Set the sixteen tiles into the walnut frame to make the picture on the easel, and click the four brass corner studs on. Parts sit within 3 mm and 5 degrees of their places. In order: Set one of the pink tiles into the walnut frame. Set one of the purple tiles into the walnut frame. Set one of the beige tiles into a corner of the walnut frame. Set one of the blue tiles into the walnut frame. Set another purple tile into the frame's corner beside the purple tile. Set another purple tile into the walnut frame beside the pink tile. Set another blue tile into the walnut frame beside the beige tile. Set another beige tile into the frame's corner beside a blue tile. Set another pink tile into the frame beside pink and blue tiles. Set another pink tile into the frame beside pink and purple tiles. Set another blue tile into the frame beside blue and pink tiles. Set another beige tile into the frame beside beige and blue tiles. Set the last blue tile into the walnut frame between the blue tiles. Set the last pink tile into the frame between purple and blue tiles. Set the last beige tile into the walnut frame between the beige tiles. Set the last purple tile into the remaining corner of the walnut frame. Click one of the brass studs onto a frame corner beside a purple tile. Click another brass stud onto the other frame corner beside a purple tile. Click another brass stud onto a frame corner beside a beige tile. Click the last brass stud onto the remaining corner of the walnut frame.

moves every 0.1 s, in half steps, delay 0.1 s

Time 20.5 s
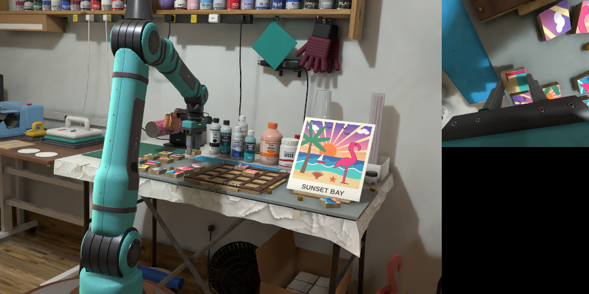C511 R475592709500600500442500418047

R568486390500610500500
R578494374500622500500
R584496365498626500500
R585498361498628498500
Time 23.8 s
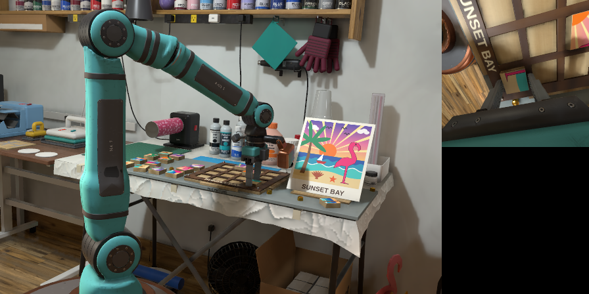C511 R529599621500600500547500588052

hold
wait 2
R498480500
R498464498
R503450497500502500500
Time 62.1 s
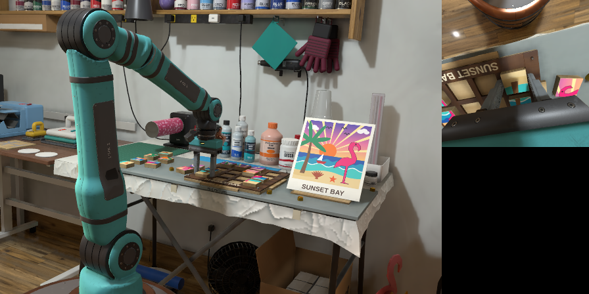C511 R488599643500600500411500547052

R495452503500502500500
R490450510500504500506
R473460527500512498500
R456476547500518500500
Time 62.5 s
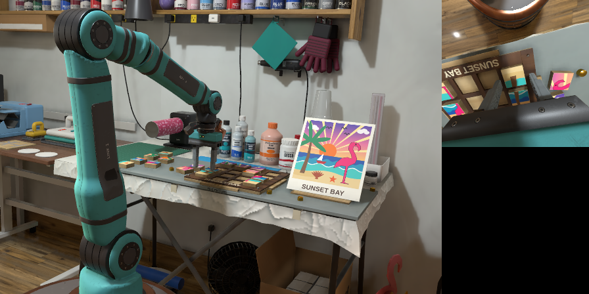C511 R487592644500600500412500548058

R434490571500524500500
R421500587500528500500
R418510588502530500500
R426518580502528500500
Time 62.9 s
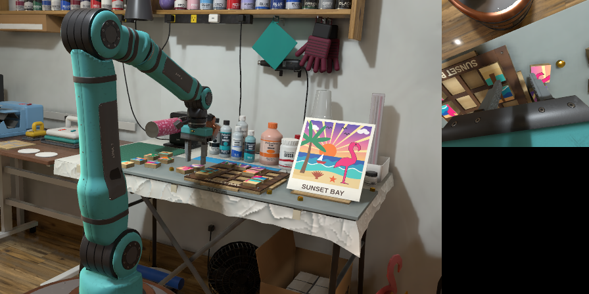C511 R478591655500600499419501559058

R446522557502520500500
R465522535
R482518516500506500500
R492512506
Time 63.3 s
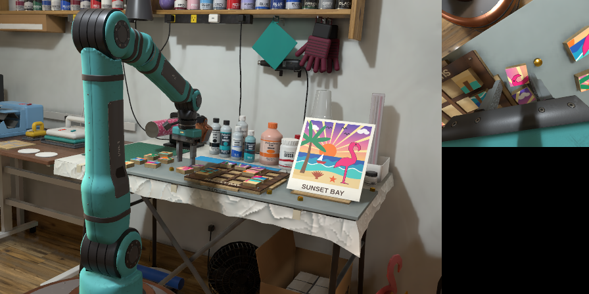C511 R469594664500600500426500567058

hold
hold
hold
hold
R500512500
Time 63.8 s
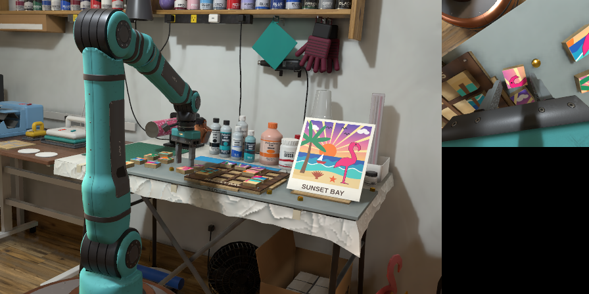C511 R469596665500600500426501568058

R502524500502498500500
R502530500
R500528500
R500520500
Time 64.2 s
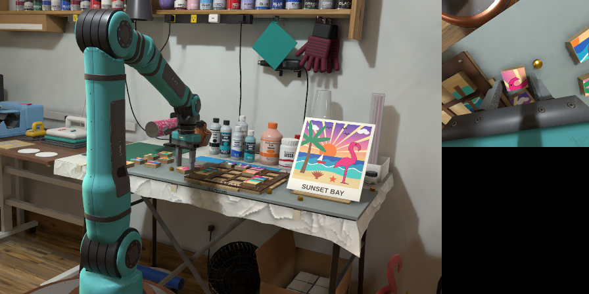C511 R469599665500600500426500567058

R498512498500500500480
hold
hold
hold
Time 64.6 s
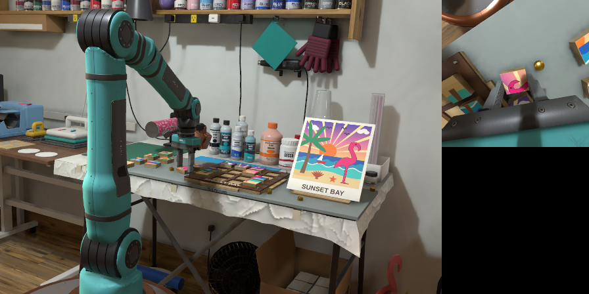C511 R469601666500600500426500567047

R500496498
R500480498
R500462498500498500500
R505446497500494500500
R513442495500486500500
R541448491500466500500
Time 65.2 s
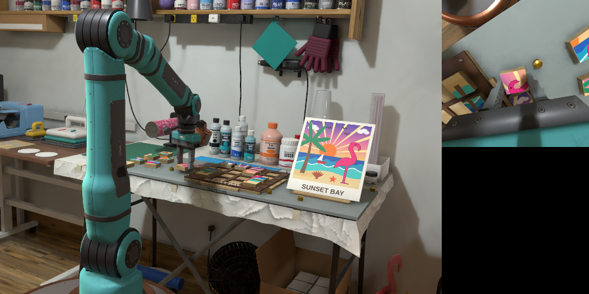C511 R469597665500600500425500566047

R571460484500442500500
R608476475500420500500
R634486469500406500500
R654494463500398500500
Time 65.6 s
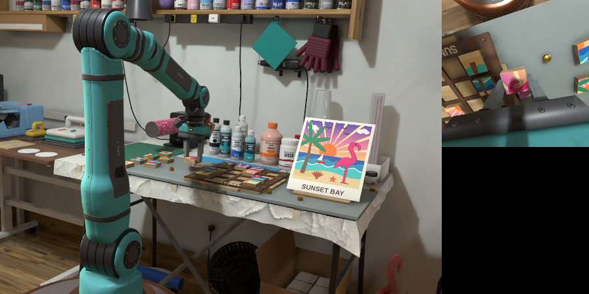C511 R479590664500600500411500545047

R665498462500394498500
R671498459500390498500
R676498458498388498500
R678500459498386498500
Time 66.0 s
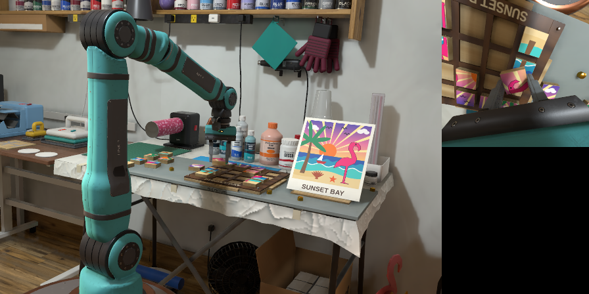C511 R503590658499600501401499489047

R673502460498386498500
R656510464500394498500
R632516469500404498500
R596520477500426498500
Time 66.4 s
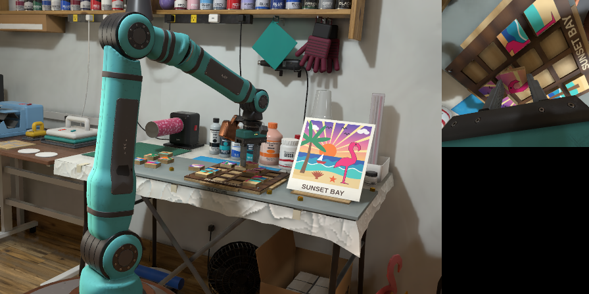C511 R531590652499600500425499433047

R561522485498450498500
R530518493
R513514497
R502508498500496500500
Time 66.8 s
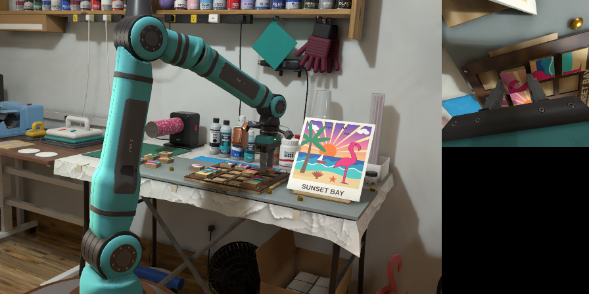C511 R543594649499600500451500413047

hold
hold
hold
R498504500
R498512500
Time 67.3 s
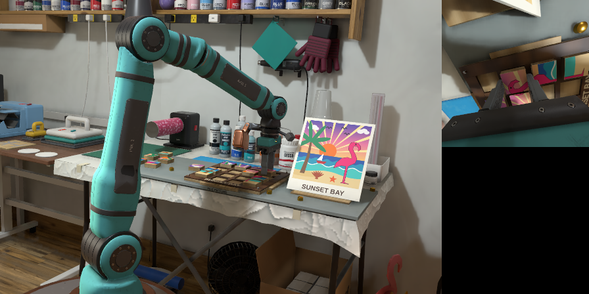C511 R544595648499600500453500412047

R498518500
R498518500
R498514500
R498510500500500498510
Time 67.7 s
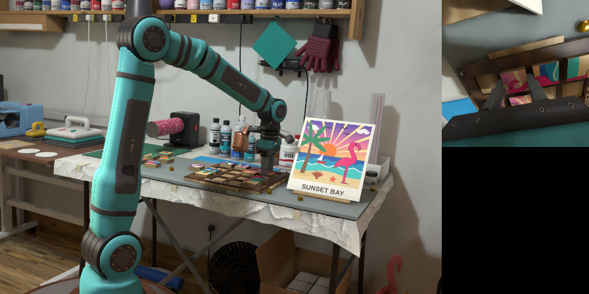C511 R544598649499600500453500412047

R498508498500500500505
hold
R498498498
hold
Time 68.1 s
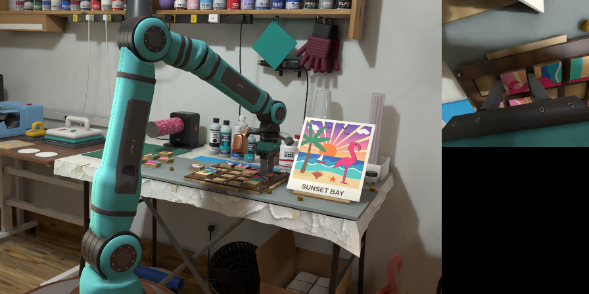C511 R544599648500600500453500412052

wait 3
R498480500
R498464500
R493450503500496498500
R486448507500492498506
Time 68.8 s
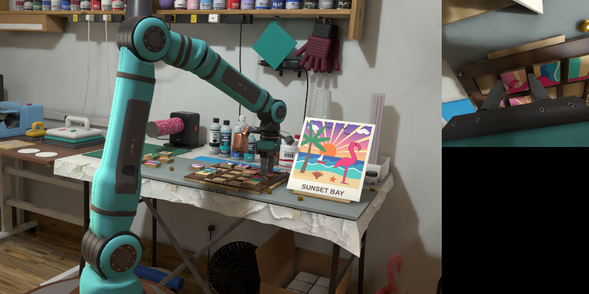C511 R544597649499600500453500412052

R465460519500480500500
R440474531500468500500
R409488549500454500500
R381492561500444500500
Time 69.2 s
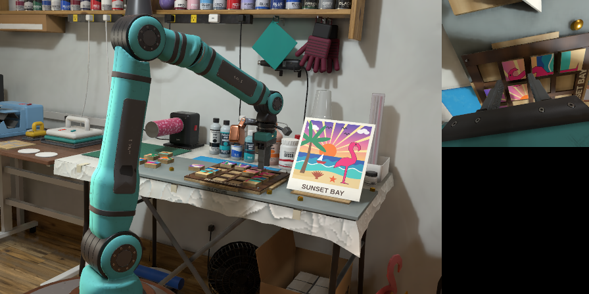C511 R539591651500600500461500408052

R365494572500438500500
R355496576500436500500
R351498579502436500500
R351498579502436502500
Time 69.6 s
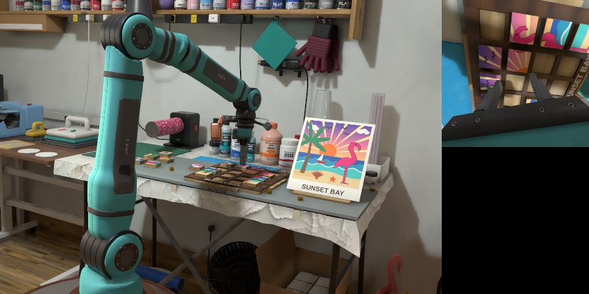C511 R520590662501600499492500400058

R351498579502434502500
R351500579500434502500
R348498580500434502500
R348498580502436502500
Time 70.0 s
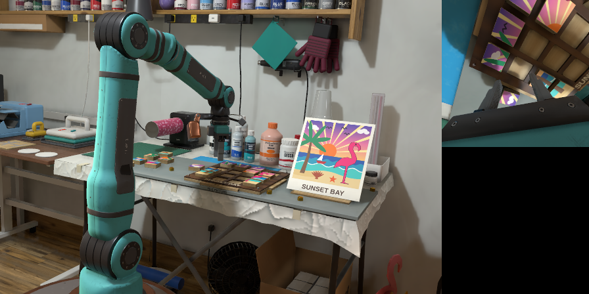C511 R497590675501600500527500404058

R348498580502436502500
R351498579502434502500
R351500579502434500500
R357504576502436500500
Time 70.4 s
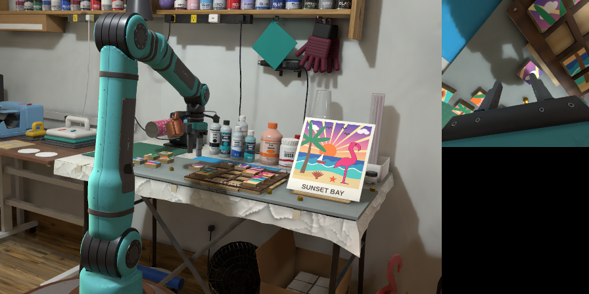C511 R473590688500600500559500419058

R372512567502440500500
R395518554500448502500
R426522538500462502500
R454520522500474502500
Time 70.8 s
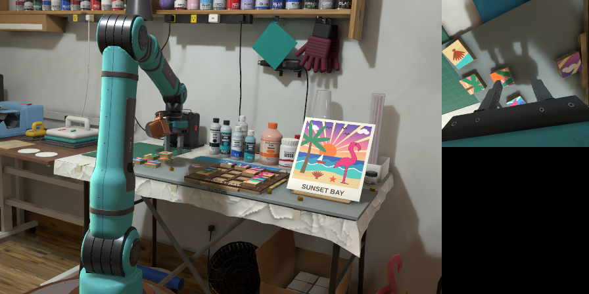C511 R453592700501600500582499443058

R477516511
R491512504
hold
hold
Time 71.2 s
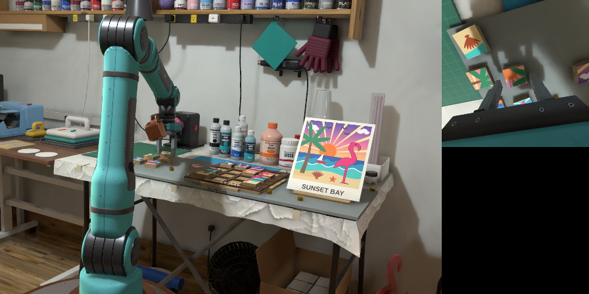C511 R447595703500600500588500453058

hold
hold
R500510498
R501522496
R501530496
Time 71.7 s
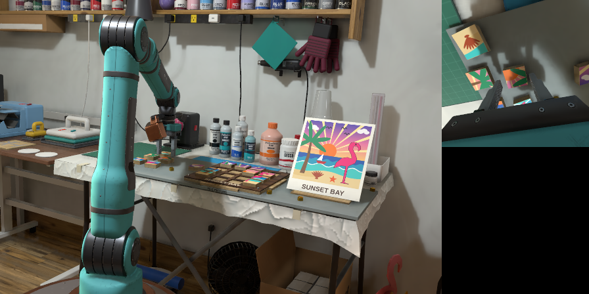C511 R447596703500600500588500453058

R501528496
R498520498
R498510498502500500480
hold
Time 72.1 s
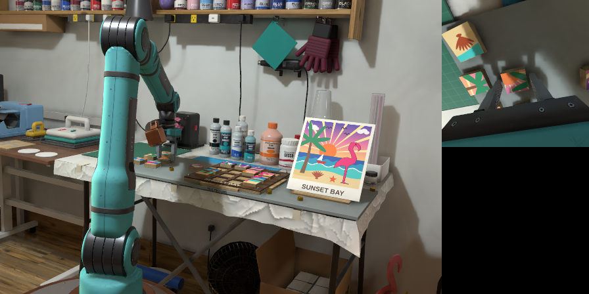C511 R447601703500600500588500453058

hold
R500500498
R500496498
R500482498
R500464498
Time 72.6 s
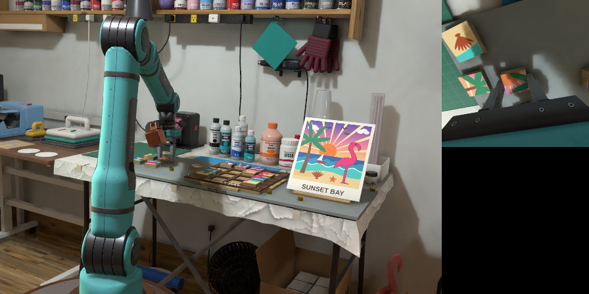C511 R447601703500600500588500453047

R503448497500506500500
R508442492500516500500
R524448483500540500500
R543458475500566500500
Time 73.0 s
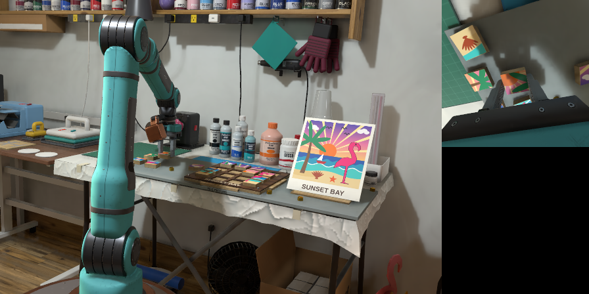C511 R447595703500600500587500450047

R564474461500592500500
R583486451500612500500
R595492444500622500500
R602494441500626500500
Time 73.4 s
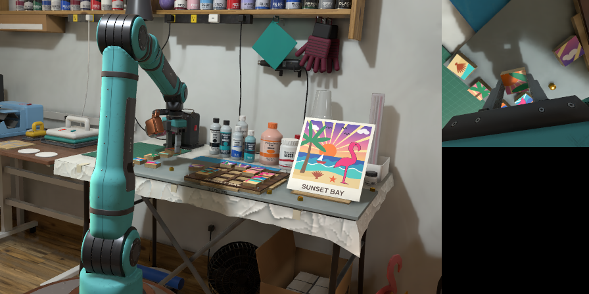C511 R456590698500600500558500418047

R604498440500628500500
R606498438498630500500
R606498438498630498500
R606496438498630498500
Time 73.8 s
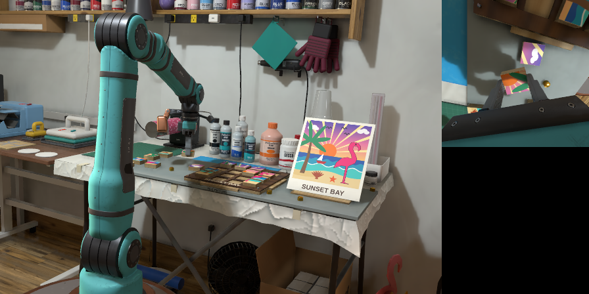C511 R472590688499600500491500400047

R606498438500630498500
R606498438500630498500
R606498438500628500500
R605498438500628500500
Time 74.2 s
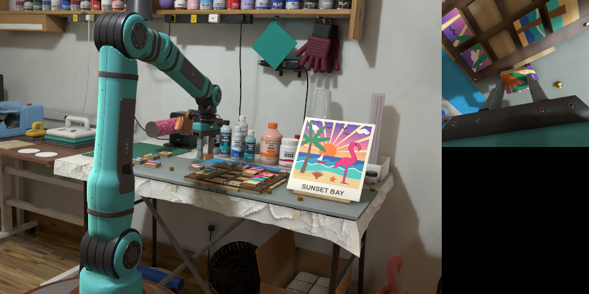C511 R489590679500600500427500431047

R604500440500628500500
R600502441498628498500
R590510447498618498500
R574516455498604498500
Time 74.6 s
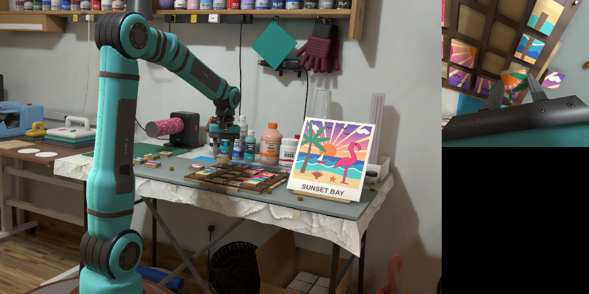C511 R506590669499600500400499495047

R552522469500576498500
R531522482500550498500
R514518491
R505512495500512500500
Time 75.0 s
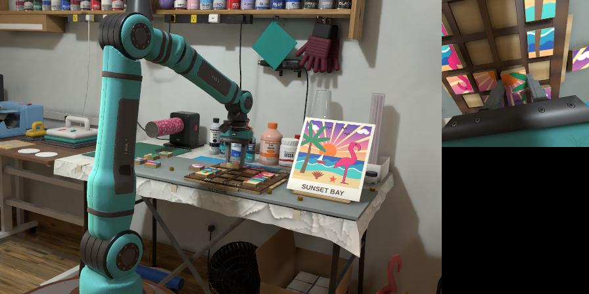C511 R516593663500600500409500542047

R500504498500504500500
hold
hold
R498498498502500498500
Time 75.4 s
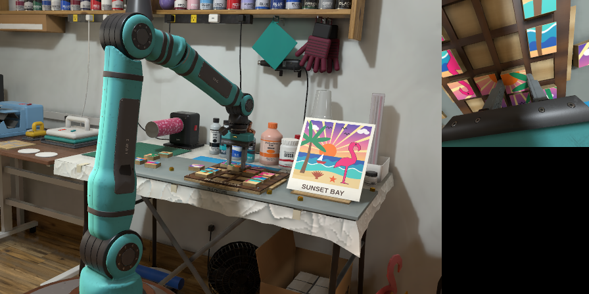C511 R516595663500600500412500547047

R500496498505500497500
R498496498507500497500
R498496498507500497500
R498504498
